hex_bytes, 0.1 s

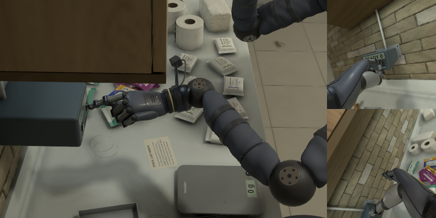R 8 560 1228, -82 1 -58, -55 30 78, 96, tips 15 -12 123, 21 106 124, 4 106 125, -13 107 122, -28 104 102. L -121 796 947, -74 67 9, 63 63 46, 0, tips 33 -78 95, 29 -109 122, 5 -41 64, -10 -37 59, -22 -38 55. Camera 1917, 0 63 77, 100 -1 0

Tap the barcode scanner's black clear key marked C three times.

7FF7FC7FE8008008000008008008008008008008008008008008008008008008007FC8097FD800800800FFF800800800800800800800800800800800800800800800
